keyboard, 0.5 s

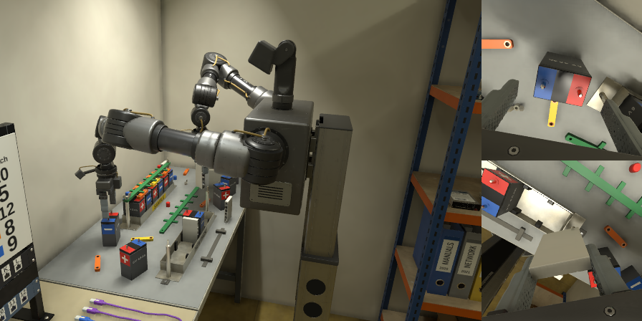R -130 523 1358, 4 100 -4, -54 5 84, 56. L -432 611 1166, 0 100 0, -9 0 100, 98. Base. Camera 749, 2 33 94, 100 -5 0

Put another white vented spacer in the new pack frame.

R> a8 f23 s85 q37 x3
